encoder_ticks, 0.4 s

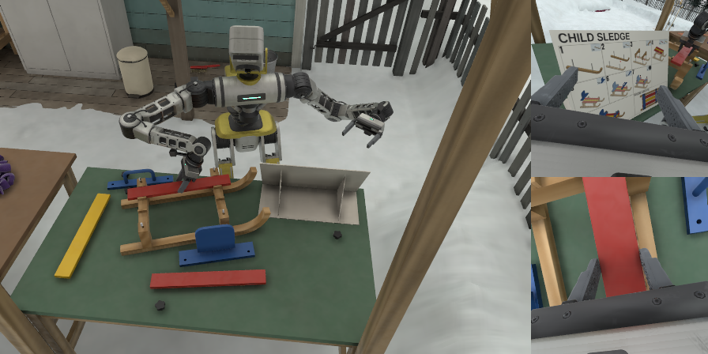R joints 81 64 -92 130 -113 111 151, 334 -328 132, 3 -49 -87, -100 -6 0, 55. L joints -21 40 59 108 124 -90 121, 317 404 264, 59 -78 -19, -80 -60 -3, 110. Torso joints 334. Base. Camera 1550 -228 1318, -70 15 -69, 18 98 2
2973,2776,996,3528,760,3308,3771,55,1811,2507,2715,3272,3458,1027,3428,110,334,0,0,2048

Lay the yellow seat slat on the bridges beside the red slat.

2973,2778,997,3529,758,3306,3770,70,1811,2507,2715,3272,3459,1027,3428,110,334,0,0,2048
